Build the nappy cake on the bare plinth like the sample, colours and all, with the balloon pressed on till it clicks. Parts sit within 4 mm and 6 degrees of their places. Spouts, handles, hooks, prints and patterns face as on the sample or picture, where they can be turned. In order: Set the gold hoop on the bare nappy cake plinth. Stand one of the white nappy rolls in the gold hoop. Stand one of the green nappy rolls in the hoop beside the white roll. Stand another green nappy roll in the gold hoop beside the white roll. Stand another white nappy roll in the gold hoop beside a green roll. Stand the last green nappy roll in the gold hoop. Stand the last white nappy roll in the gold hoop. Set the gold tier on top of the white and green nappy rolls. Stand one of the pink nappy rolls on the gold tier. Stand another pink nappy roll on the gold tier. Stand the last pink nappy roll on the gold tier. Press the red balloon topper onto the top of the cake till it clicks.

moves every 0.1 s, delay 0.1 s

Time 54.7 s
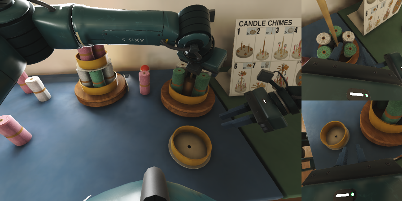C543 R555581316430570513519500598026e636541246 L545556347547571552574501433055e446516310 E501543

R494500500 L458484471500505500500
R483500500 L452488475500505500500
R469500501 L448490481499504500500e445498485
R456500502e493503532 L446492486499504500500e443500480
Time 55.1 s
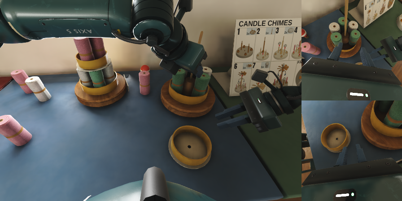C543 R550581316430570513519500598026e635541248 L527550335551571549569501428055e427513307 E501543

R454500501 L445494491499505500500
R462499501501500500500 L444496495500505500500
R475500500 L444497499500505500500
R486500500 L444497502499505501500
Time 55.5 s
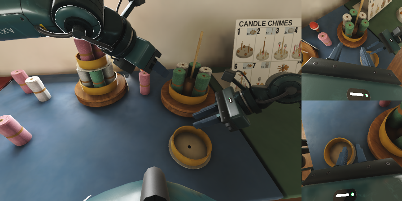C543 R532581316430570513519500598026e632543262 L503547331554570546564500423055e402516297 E501543

R494500500 L443499505499505501511
L444500508500505500500
L444501510500504500500e468516462
L445501512500504500500
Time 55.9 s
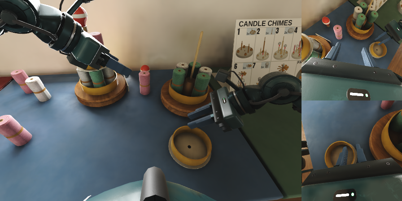C543 R530581316430570513519500598026e630543265 L479546334558570542559500419066e383524281 E501543

L445502513500505500500
L446504514500505501500
L446505515500505501500
L447505516500505500500
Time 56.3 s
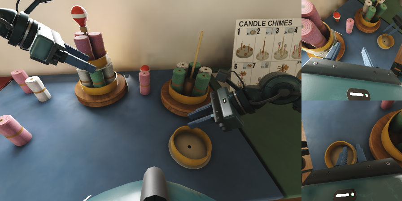C543 R530581316430570513519500598026e630543265 L455547339560570537553500415066e374531267 E501543

L447506517500504500500
L447508517500503501500
L447510517
L448511518e500500499
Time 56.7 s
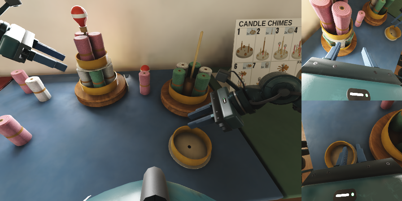C543 R530581316430570513519500598026e630543265 L432550346562570534548500412066e371534262 E501543

L449513518500500500500
L449514517
L450517516
L450519515
